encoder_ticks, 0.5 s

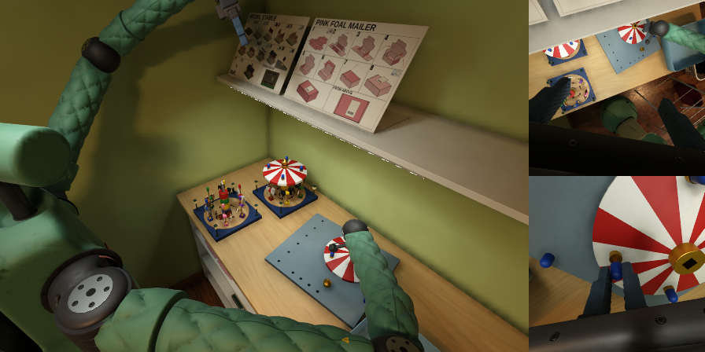R joints 92 65 -111 100 -107 68 -97, 786 -517 77, 18 -16 -97, 68 73 0, 15. L joints 131 22 -87 74 127 -95 18, 740 -30 830, 12 -33 -94, -71 -69 15, 110. Torso joints 725. Base. Camera 88 -685 968, 60 55 -58, 66 -75 -4
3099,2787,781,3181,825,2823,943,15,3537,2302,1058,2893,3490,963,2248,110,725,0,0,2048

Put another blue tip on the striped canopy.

3091,2783,781,3174,822,2816,944,0,3537,2302,1058,2893,3490,963,2248,110,725,0,0,2048
